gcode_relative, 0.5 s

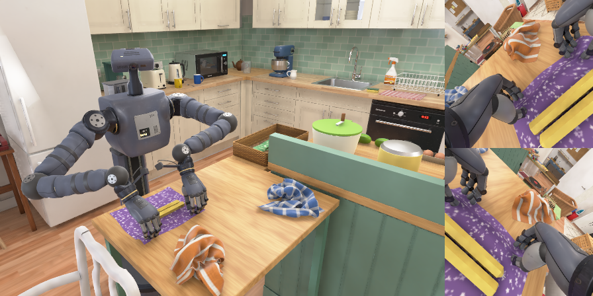R 529 -280 15, 0 5 -100, 98 19 1, 19, tips 14 28 124, 22 61 126, 4 62 125, -12 63 122, -28 64 110. L 534 -107 15, 0 -5 -100, -97 22 -1, 21, tips 14 -27 124, 21 -63 125, 4 -65 125, -13 -60 121, -28 -65 109. Base. Camera 1286 -700 679, -64 66 -40, 72 69 -2

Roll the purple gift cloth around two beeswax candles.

T1 G91 G1 X-5.3 Y-0.2 Z-0.1 A0.0 B0.0 C0.0 S4.1
T1 M100 (thumb) 0.4 5.5 -0.1
T1 M100 (index) -0.8 -4.8 -1.0
T1 M100 (middle) 0.2 -7.1 -0.2
T1 M100 (ring) 0.0 -8.9 0.1
T1 M100 (little) -0.7 -9.5 0.1
T2 G91 G1 X-5.3 Y1.2 Z-0.2 A0.0 B0.0 C0.0 S6.9
T2 M100 (thumb) -0.2 -5.4 -0.2
T2 M100 (index) 0.0 7.2 0.2
T2 M100 (middle) 0.2 5.8 -0.2
T2 M100 (ring) 0.0 8.2 0.7
T2 M100 (little) 0.2 7.2 0.1
